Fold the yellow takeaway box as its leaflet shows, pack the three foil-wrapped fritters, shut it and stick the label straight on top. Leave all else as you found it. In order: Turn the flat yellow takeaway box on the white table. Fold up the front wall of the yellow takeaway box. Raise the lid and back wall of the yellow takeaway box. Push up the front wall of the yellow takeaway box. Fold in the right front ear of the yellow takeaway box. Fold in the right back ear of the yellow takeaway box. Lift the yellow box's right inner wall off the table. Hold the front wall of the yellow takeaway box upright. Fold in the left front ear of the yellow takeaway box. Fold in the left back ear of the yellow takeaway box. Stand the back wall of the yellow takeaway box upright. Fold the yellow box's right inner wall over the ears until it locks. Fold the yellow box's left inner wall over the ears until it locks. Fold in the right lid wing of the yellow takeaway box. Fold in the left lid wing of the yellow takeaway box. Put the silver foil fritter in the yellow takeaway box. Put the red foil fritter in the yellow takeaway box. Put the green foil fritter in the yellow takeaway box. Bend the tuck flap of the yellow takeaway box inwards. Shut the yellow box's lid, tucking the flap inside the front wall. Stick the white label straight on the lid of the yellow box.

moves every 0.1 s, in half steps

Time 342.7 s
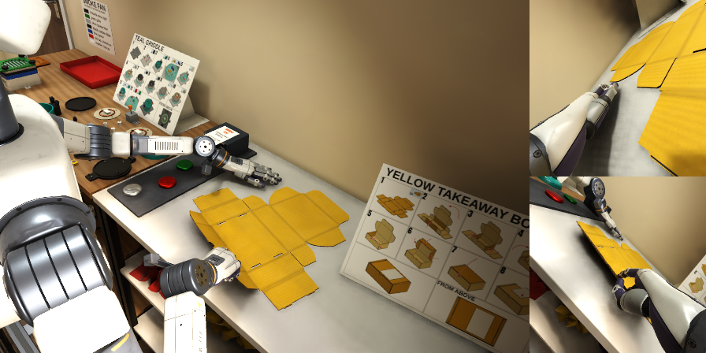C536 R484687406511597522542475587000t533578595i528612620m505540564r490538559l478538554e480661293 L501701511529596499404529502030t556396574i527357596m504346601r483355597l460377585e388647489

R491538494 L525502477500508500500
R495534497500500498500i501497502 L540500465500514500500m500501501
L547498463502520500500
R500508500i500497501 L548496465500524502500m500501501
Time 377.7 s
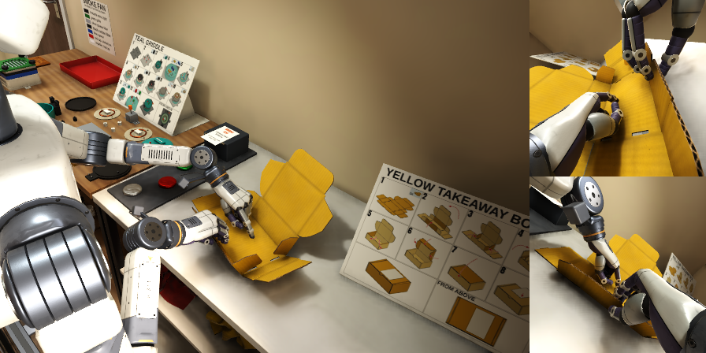C536 R478679434536588530568453557005t516536625i521556626m504557626r488558622l472560609e453679328 L494692458521596483425527561000t533422595i529391622m505460564r490462559l478462555e387650486

Rt499505500i500498499m500494500r500495500l500495500
Rt500501500i500497499m500499500r500493500l500493500
Rt501513495i499491496m500498498r500493500l500493500
Rt503525488i498484493m500495496
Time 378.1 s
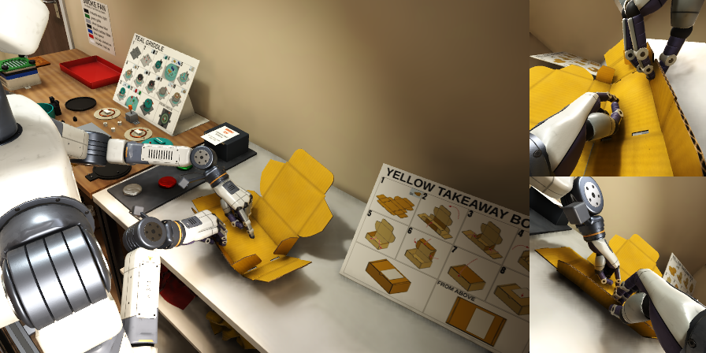C536 R478679434536588530568453557000t516538625i521554626m504553625r488551622l472553609e453679328 L494692458521596483425527561000t533422595i529391622m505460564r490462559l478462555e387650486

Rt504533482i498479490m500493495
Rt504531484r501494497
Rr501493496 Li499508503
Ri499479490m501493497l500499500
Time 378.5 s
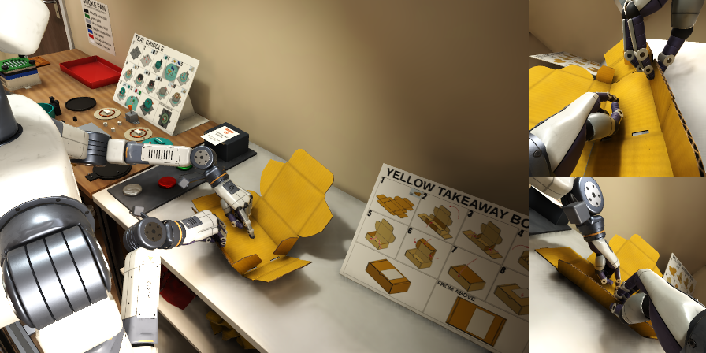C536 R478679434536588530568453557000t516540624i521553626m504552624r487549622l472550609e453679328 L494692458521596483425527561000t533422595i529390622m505460564r490462559l478462555e387650486

hold
R502500500500500502500r502494497 Li499508502
R507496506492500511500
R512494509481500521500
R518492514476500528500e511496564
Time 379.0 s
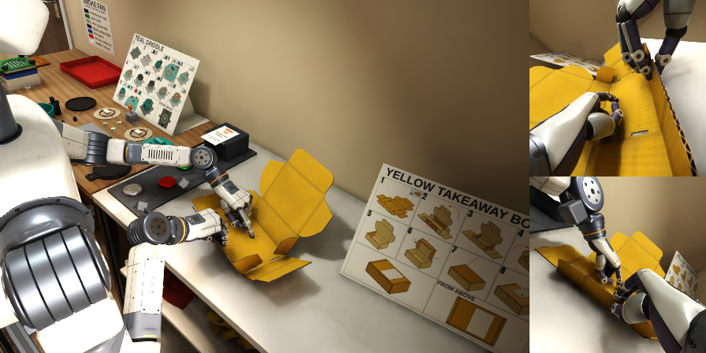C536 R479679434530592525571461559000t516540624i521553626m505552624r488549622l472549609e454679332 L494692458521596483425527561000t533422595i529390621m505460564r490462559l478462555e387650486

R518494514475500530500e529492567
R518494514475500530500e541486568
R518496512476500528500e538484565
R518498514476500528500e538480563
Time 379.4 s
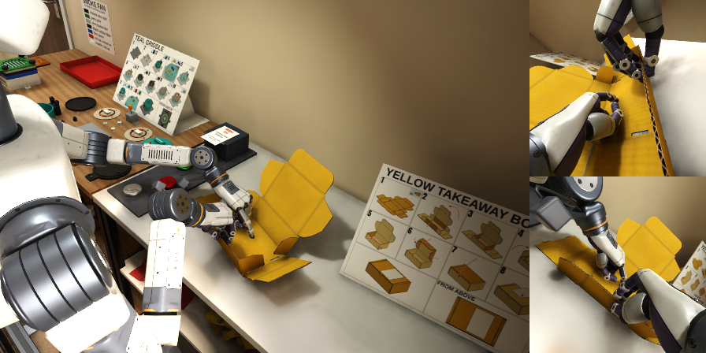C536 R482678436510599509576487564000t516540624i521553626m505552624r488549622l472549609e460677345 L494692458521596483425526561000t533422595i529390621m505460564r490462559l478462555e387650486

R516498513476502526500e543478556
R512502509484500517500e531482535
R507504506
hold
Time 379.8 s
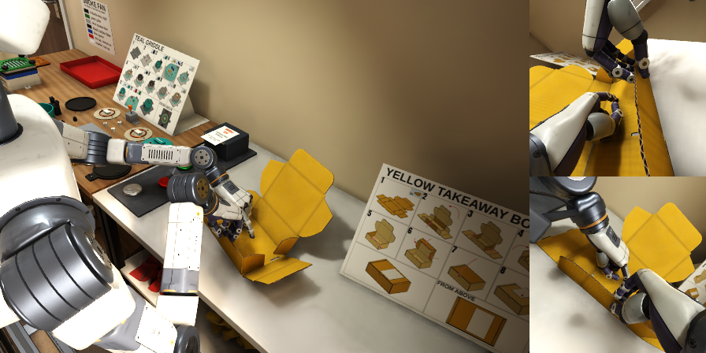C536 R484678437497600498576503564000t516540624i521553626m505551624r488549622l472549609e466673352 L494692458521596483425526561000t533422595i529390621m505460564r490462559l478462555e387650486

Li500508503
hold
hold
L498486502
L495458505503500505500
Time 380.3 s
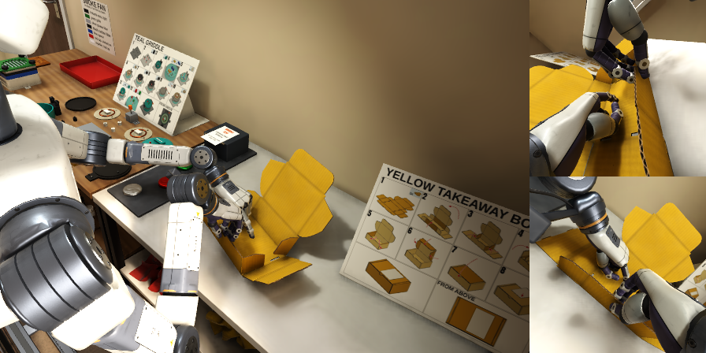C536 R484678437498600498577503564000t516540624i521553626m505551624r488549621l472549609e466673352 L494691458520597483425526561000t533422595i529392622m505460564r490462559l478462555e387650487

L481438521502496502500
R502504500 L463434539500492498500i500496499
R508504500500496500500 L443438558498490498500i500493498
R518504500500492500500t502531484i498480491m500495497 L432446563497488495500e416454530
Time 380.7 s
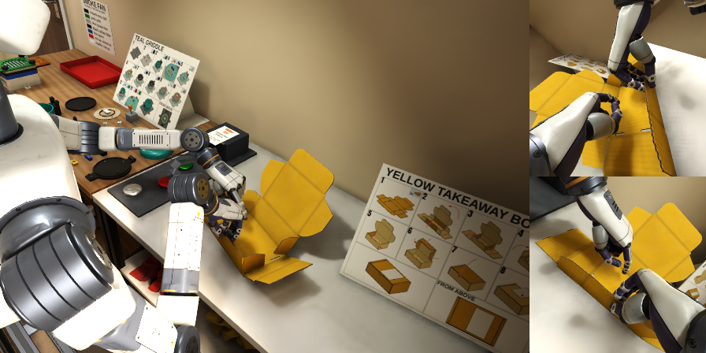C536 R484678437497600498576503565000t516540624i521553626m505551624r488548621l472549609e466673352 L487678465521597485422526557000t533422595i529394623m505460564r490462559l478462555e379643492

R525504499498490500500e529494490 L419464557495486495500
R527504499498490500500e535492489 L405480546493484492500
Re525494489 L395496533494482491500i500499499
R509504498 L393508523494482489500
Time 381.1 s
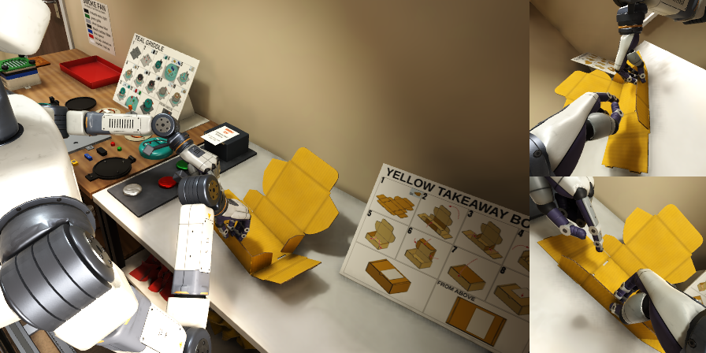C536 R488678437497600498572503570000t516540624i520553626m505551624r488548621l472549609e472672350 L468673475528595484418532547000t533422595i529391622m505460564r490462559l478462555e355633494

L403526502494482491500
L419544479496480491500
L438560456495480493500
L456562448497482495500
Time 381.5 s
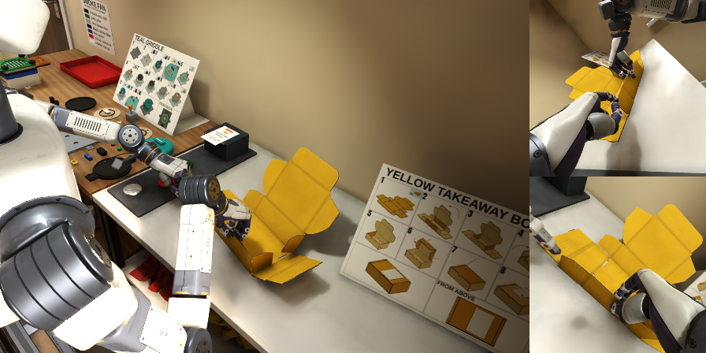C536 R488678437497600498572503570000t516540624i520553626m505552624r488548621l472549609e472672350 L451680472537592486415539535000t533422595i529390621m505460564r490462559l478462555e337622491

L477542465498488498500
L491516486
hold
hold
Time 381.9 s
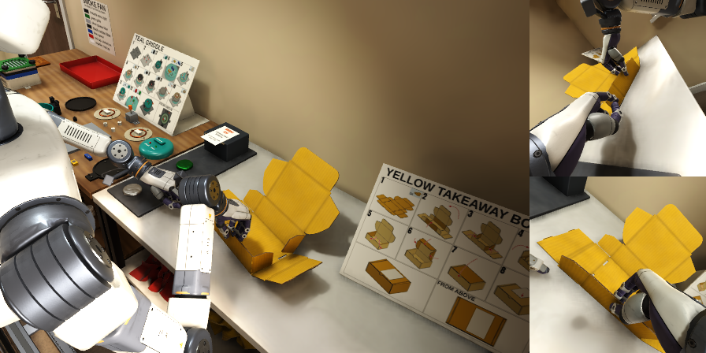C536 R488678437497600498572503570000t516540624i520553626m505551624r488548621l472549609e472672350 L448686467539591487414541530000t533422595i529390621m505460564r490462559l478462555e334621490

L502500500
hold
L515510499
L538524496500504500500
L554528505500508500500
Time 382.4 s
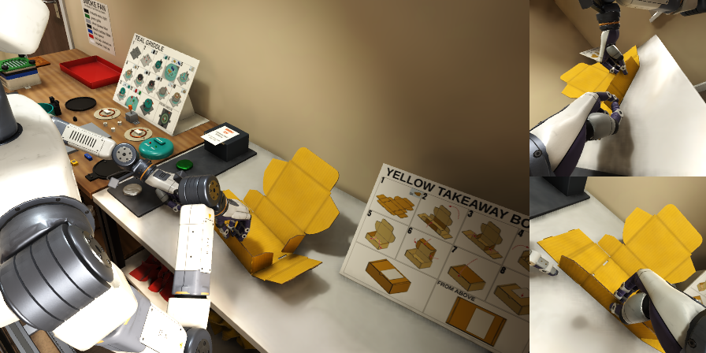C536 R488678437497600498572503570000t516540624i520553626m505551624r488548621l472549609e472672350 L453689467538591486414541531000t533422595i529390621m505460564r490462559l478462555e337626489

Rt501530484i499479490 L558518526500510500500
L557506539500514500500
L562502533500518500500
L569502514500520500500
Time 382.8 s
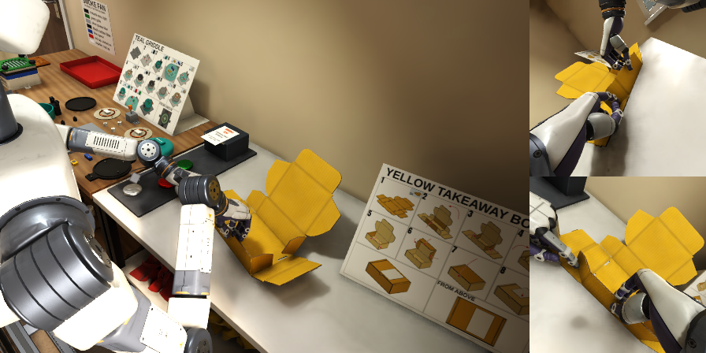C536 R488678437498600498572503570000t516541623i520553626m505551624r488548621l472549609e472672350 L465690473537591482418541540000t533422595i530391621m505460564r490462559l478462555e348639488

L570502496500520500500
L564502477500522500500e577532504
L553502460500524500500i499499500
L534500444500522500500
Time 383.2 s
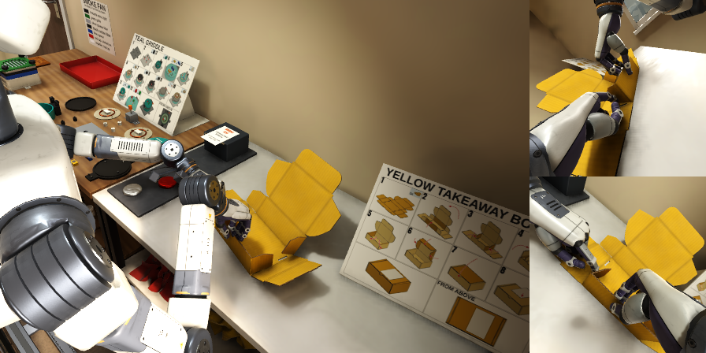C536 R488678437498600498572503570000t516540624i520553626m505551624r488548621l472549609e472672350 L477691467533591476426541553000t533422595i528391622m505460564r490462559l478462555e363646488

L509498437500520500500
L495498446500514500500i501498500
L494498472
L500502502500500500500t501499499i501500500
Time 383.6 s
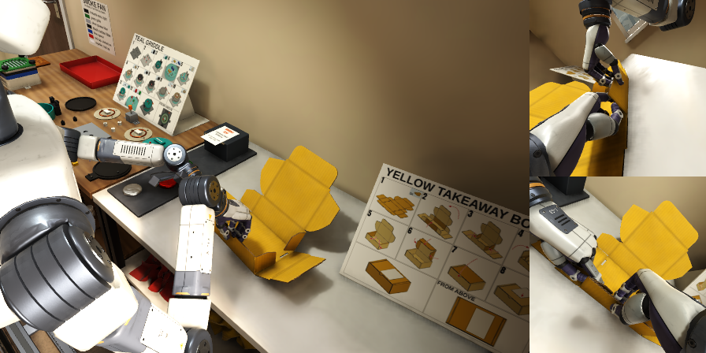C536 R488678437498600498572503570000t515539624i520551625m505551624r488549621l472549609e472672350 L477690458531591473430541559000t532423596i529389622m505460564r490462559l478462555e366648487

L508504540500492500500i501499499
L501504566502490500500
L483502572i500501500
L469502571500498500500
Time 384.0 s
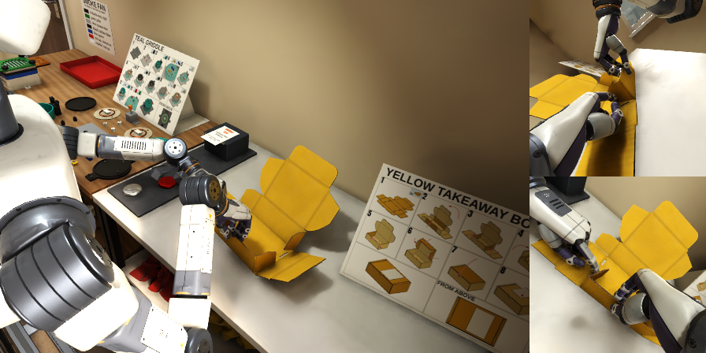C536 R488678437498600498572503570000t515539624i520552625m505551624r488549621l472549609e472672350 L475691471532591475428541556000t533422594i529389621m505460564r490462559l478462555e365647488

L471500572500496500500
L484498576500494500500
L500498586500492500500
L520498588500490500500e534494511
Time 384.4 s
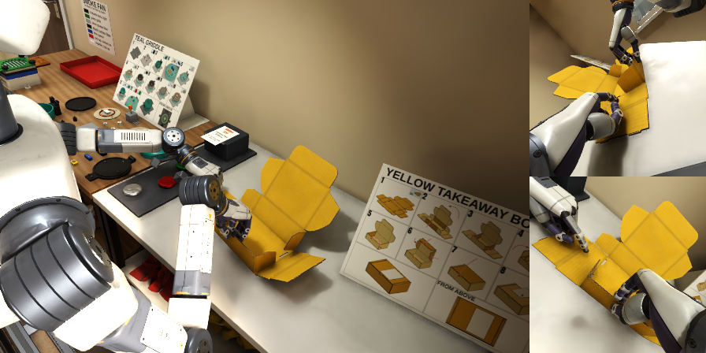C536 R488678437498600498572503570000t515539624i520552625m505551624r488549621l472549609e472672350 L473690487534591477425541552000t533422594i529390621m505460564r490462559l478462555e364645489

L538500582500490502500e552496513
L551500570500492502500
L563502560500494500500
Rt503531484m500496498r501495498 L562508533
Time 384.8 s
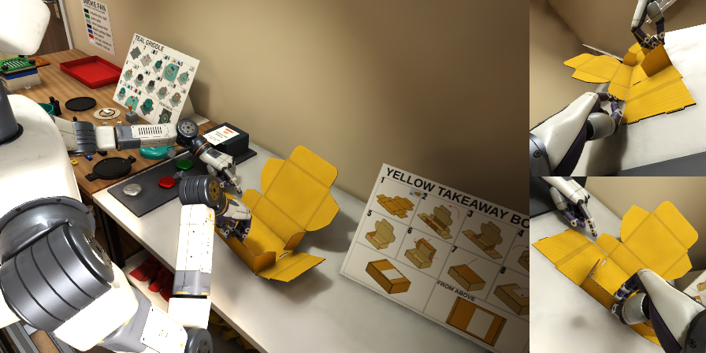C536 R488678437498600498572503570000t515539624i520552625m505551624r488549621l472549609e472672350 L484690501535591478423541548000t533422594i529390621m505460564r490462559l478462555e377645490

L555518493502496500500
L538520463
L524514456
L505500458500496500500
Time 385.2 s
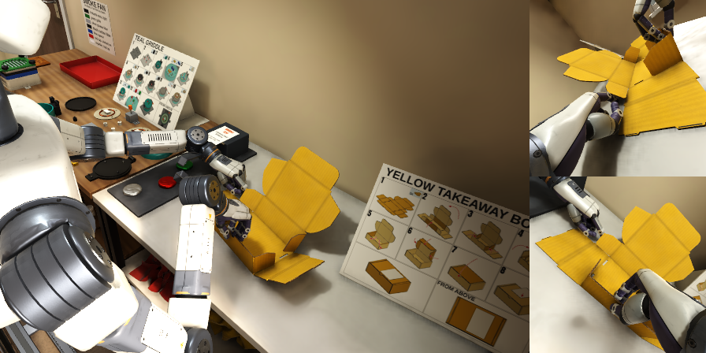C536 R488678437498600498572503570000t515539624i520552626m505551624r488548621l472549609e472672350 L491693494535591479422541547000t533422594i528391622m505460564r490462559l478462555e384648488

L480482461500492500500i501499500
L465470460500490500500e430484510
L469468453500488500500e434478513
L483476456500490500500
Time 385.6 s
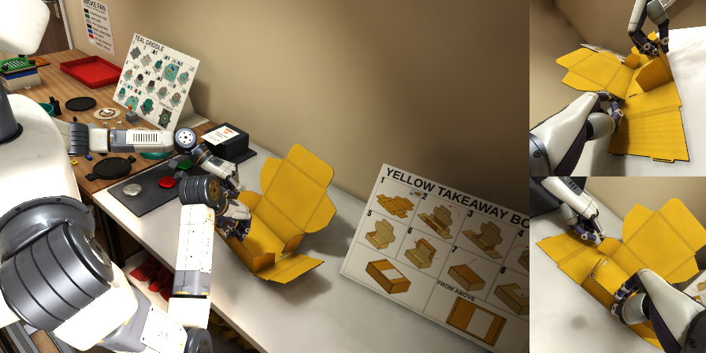C536 R488678437498600498572503570000t515539624i520552626m505551624r488548622l472549609e472672350 L486688485536591482418540541000t533422594i529391622m505460564r490462559l478462555e372646490

L493488474i501499499
hold
Li501498499
L502500500500500498500
hold
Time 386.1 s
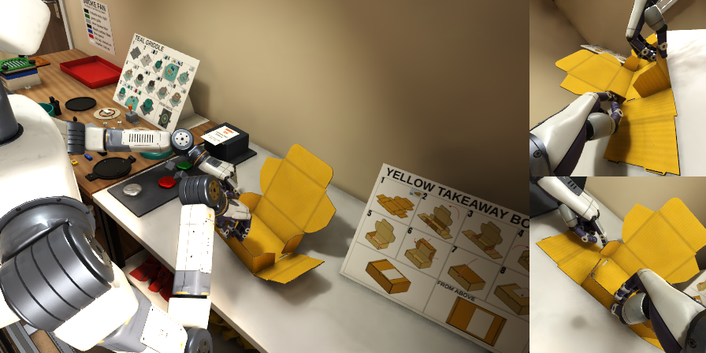C536 R488678437498600498572503570000t515539624i520552626m505551624r488548622l472549609e472672350 L485687484536591482418540540000t533422594i529391621m505460564r490462559l478462555e370645490

hold
hold
L505496475500494500500
L513492450500488500500i501498499
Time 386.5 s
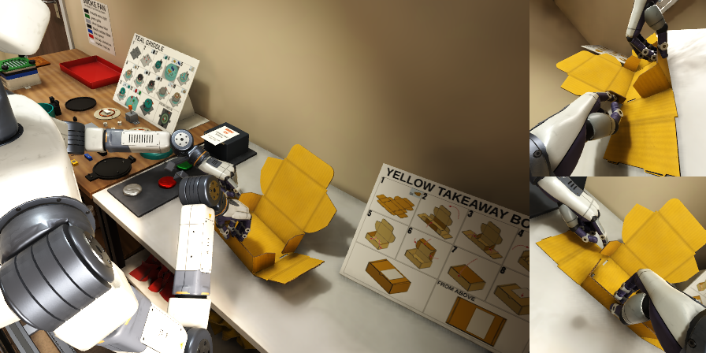C536 R488678437498600498572503570000t515539624i520552626m505551624r488548621l472549609e472672350 L486687482537591483417541539000t533422594i529391622m505460564r490462559l478462555e369645490

L525496438500486500500
L538504447500486500500
L551518462500486500500
L554526477500488500500
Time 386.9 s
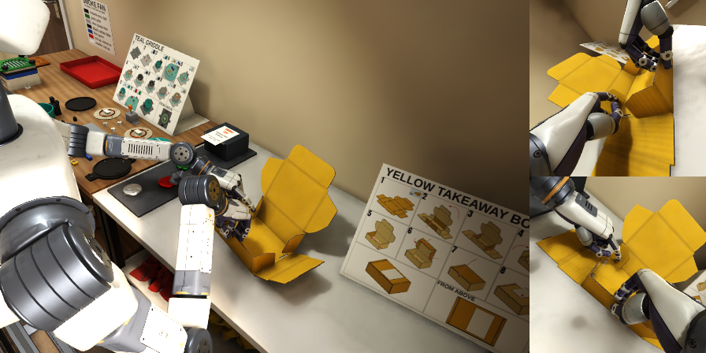C536 R488678437498600498572503570000t515539624i520552626m505551624r488548622l472549609e472672350 L493687472538591487414541530000t533422594i529390621m505460564r490462559l478462555e373647489

L537520491
Rt504531484m499497499 L510508500500500500500
L474488515500510500500i499499500
L449476530500520500500i499500500
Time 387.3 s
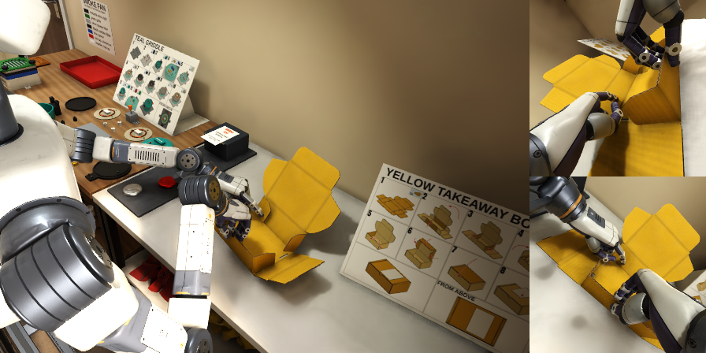C536 R488678437498600498572503570000t515539624i520552626m504551624r488548621l472549609e472672350 L495689471538591487414541530000t533422594i530388620m505460564r490462559l478462555e376648488

L445476548500520500500
L451488559500514500500i499501501
L456492564500512500500i500501501
L454490566498512502500
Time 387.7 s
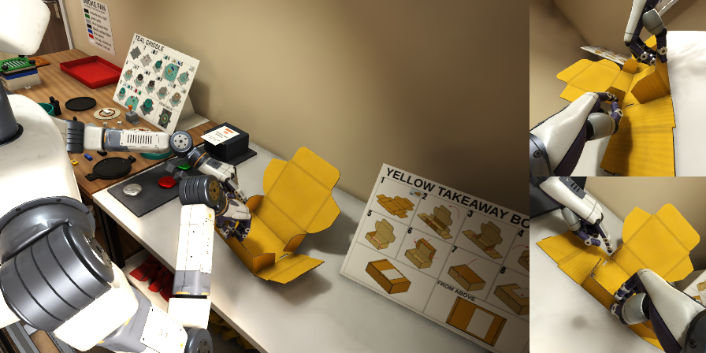C536 R488678437498600498572503570000t515539624i520552626m503551624r488548621l472549609e472672350 L485685482537591483418541540000t533422594i529389621m505460564r490462559l478462555e368643491

L450480555493510503500i500501500
L451474541489504506500
L468474524481496512500
L489482512474490517500
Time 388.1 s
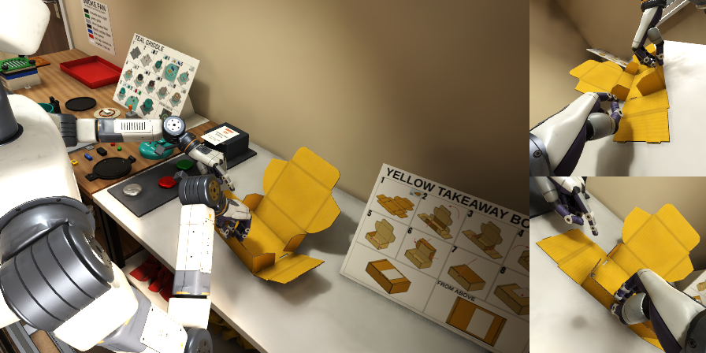C536 R488678437498600498572503570000t515539624i520552626m503551624r488548622l472549609e472672350 L476681490533591475417541539000t533422594i529390621m505460564r490462559l478462555e364640493

L505488505468488518500
L507490504467488520500
L510492502467488520500e521492508
L510492500467486520500
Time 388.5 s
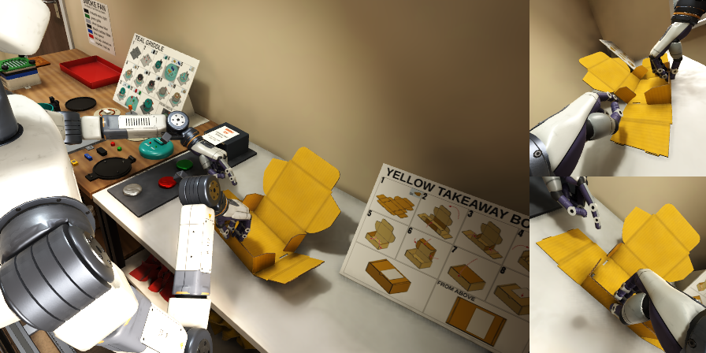C536 R488678437498600498572503570000t515539624i520552626m503551624r488548621l472549609e472672350 L476678490524587457410536523000t533422594i529390621m505460564r490462559l478462555e367639494

L510492500468486518500
L510492500468486518500
L512492500468488518500
L510494500467488520500
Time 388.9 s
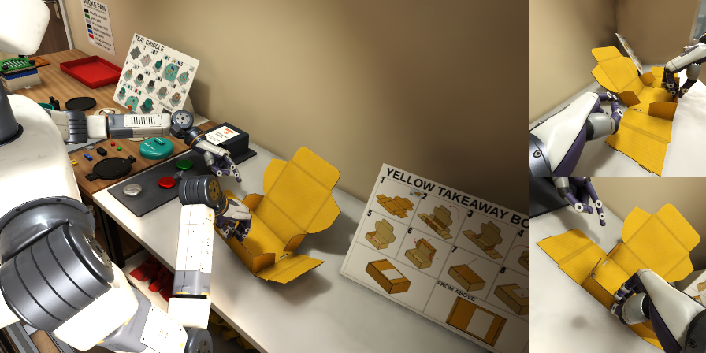C536 R488678437498600498572503570000t515539624i520552626m503551624r488548621l472549609e472672350 L478676490518578440404527507000t533422594i529390621m505460564r490462559l478462555e371638495

L510494500470486518500
L510494502470486518500
L510494502468486518500
L510494500468488518500
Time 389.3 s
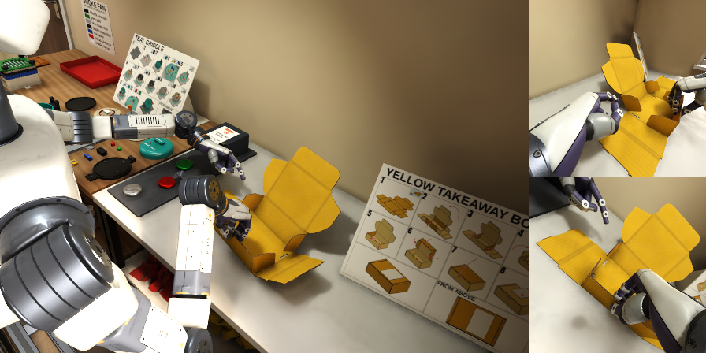C536 R488678437498600498572503570000t515539624i520552626m503551624r488548621l472549609e472672350 L480674489515564425401514493000t533422594i529390621m505460564r490462559l478462555e374639495

L509494498468488518500
L508494500470488518500
Rt502531485m501498499r500496498 L506496501481492512500
hold
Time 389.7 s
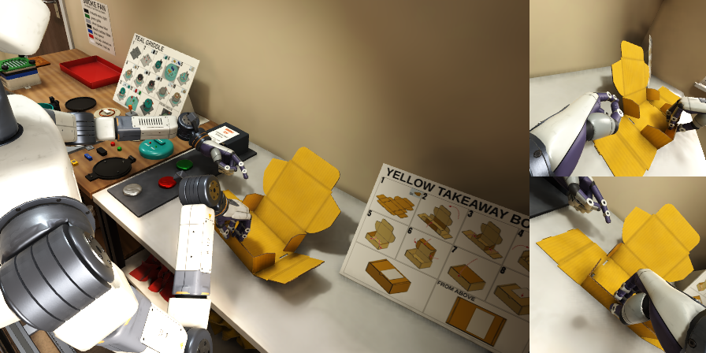C536 R488678437498600498572503570000t515539624i520552626m504551624r488548621l472549609e472672350 L481672489514550415401500484000t533422594i529390621m505460564r490462559l478462555e377639495

hold
L500502500500500500500
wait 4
L502502498
hold
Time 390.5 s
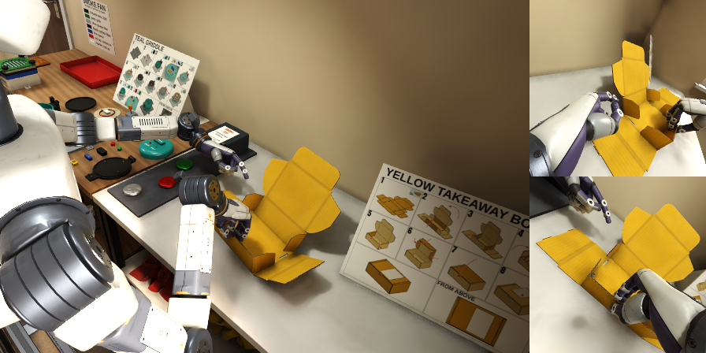C536 R488678437498600498572503570000t515539624i520552626m504551624r487548621l472549609e472672350 L482672488514550415401500484000t533422594i529390621m505460564r490462559l478462555e377639494

L500502500
hold
Lt500502503i500499500m500500501
Lt500521521i498494497m500498514r500500504l501501501
